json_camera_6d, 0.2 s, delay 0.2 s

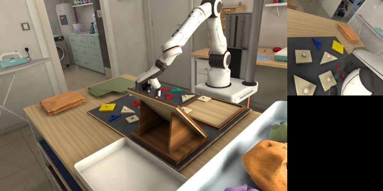R 26 27 1073, 12 91 40, -94 -2 33, 11, tips 25 44 154, 25 90 156, 9 61 105, -14 57 94, -31 55 84. Base. Camera 510, -10 -91 -40
{"arm": {"position": [0.026, 0.027, 1.073], "rotation": [-0.305, 0.420, -0.855, -0.945, -0.021, 0.327], "gripper": 0.011, "thumb": [0.025, 0.044, 0.154], "index": [0.025, 0.090, 0.156], "middle": [0.009, 0.061, 0.105], "ring": [-0.014, 0.057, 0.094], "little": [-0.031, 0.055, 0.084]}, "base": [0.000, 0.000, 0.000]}

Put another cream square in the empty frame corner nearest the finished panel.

{"arm": {"position": [0.002, 0.048, 1.080], "rotation": [-0.298, 0.410, -0.862, -0.949, -0.031, 0.313], "gripper": 0.011, "thumb": [0.025, 0.044, 0.154], "index": [0.025, 0.089, 0.156], "middle": [0.008, 0.061, 0.105], "ring": [-0.014, 0.057, 0.094], "little": [-0.030, 0.056, 0.084]}, "base": [0.000, 0.000, 0.000]}
